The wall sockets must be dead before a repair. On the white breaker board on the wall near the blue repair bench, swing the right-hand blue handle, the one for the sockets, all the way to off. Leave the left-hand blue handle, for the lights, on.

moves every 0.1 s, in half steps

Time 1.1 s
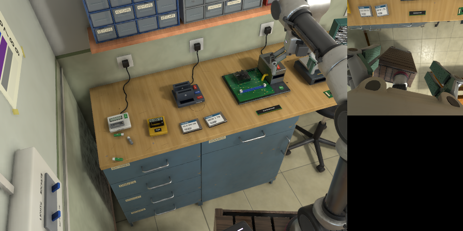C548 R588674447500600500600500492112

R500498498500500500460
R491498493500500502460
R476496485499498506460
R456494474500498512500
R441496464498496516500
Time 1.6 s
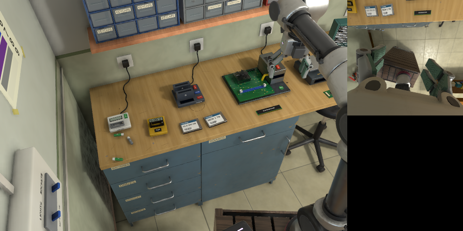C548 R582674444494600499600506493084

R423496454497496523460
R408494446496494527460
R397492441496494529460
R395494440496494531460
R395494438496494531460
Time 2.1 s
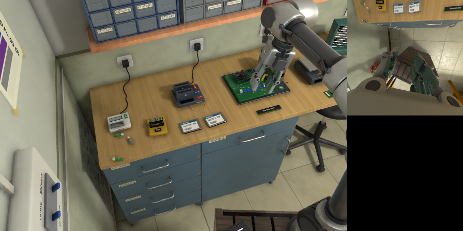C548 R558674430472596495596528498030

R395494438496494531460
R395494438494494531500
R395494440494494531500
R395492440496494533500
R397492439496494533500
